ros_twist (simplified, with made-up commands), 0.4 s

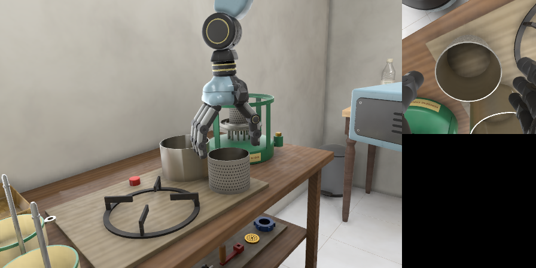R 507 257 135, 0 0 -100, 17 99 0, 133, tips 0 -79 175, 30 77 179, 0 77 178, -30 77 178. Camera -122 626 358, 88 -41 -26, -44 -90 -6

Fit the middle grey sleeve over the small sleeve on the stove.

twist: {linear: {x: 0.000, y: -0.001, z: -0.070}, angular: {x: 0.00, y: 0.00, z: 0.00}}
gripper: {position: 0.113}
thumb: {thumb_x: 0.000, thumb_y: 0.030, thumb_z: 0.000}
index: {index_x: 0.000, index_y: -0.024, index_z: -0.001}
middle: {middle_x: 0.000, middle_y: -0.027, middle_z: 0.000}
ring: {ring_x: 0.000, ring_y: -0.024, ring_z: -0.001}
